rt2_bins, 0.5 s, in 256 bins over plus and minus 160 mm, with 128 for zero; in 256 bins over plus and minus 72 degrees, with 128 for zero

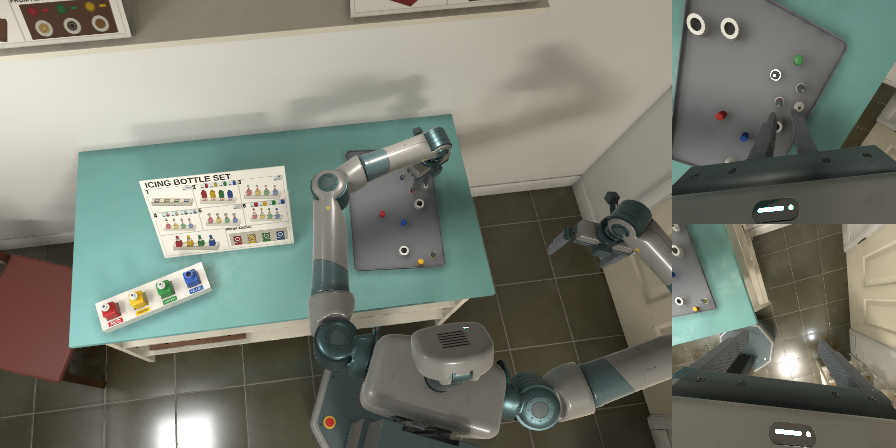R 481 -321 319, 0 0 -100, 0 -100 0, 128. L 701 113 78, -2 0 -100, 78 -63 -1, 27. Base. Camera -121 212 1659, 36 8 -93, 27 -96 2

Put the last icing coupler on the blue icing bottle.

0 128 128 128 128 128 128 0 139 117 119 128 128 128 201 128 128 128
